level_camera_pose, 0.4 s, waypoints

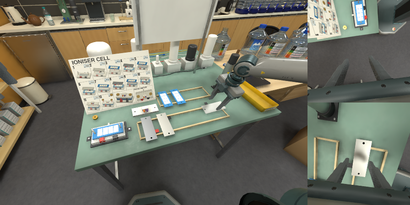R 356 486 478, -5 98 17, 29 18 -94, 65. L -453 220 281, 0 100 0, 28 0 -96, 66. Base. Camera 1336, 0 71 70, 100 0 0
R589622370495598517529518406065 L387555320500600500528500404066 B500500500

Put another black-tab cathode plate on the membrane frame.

R590629370496599517529517406065
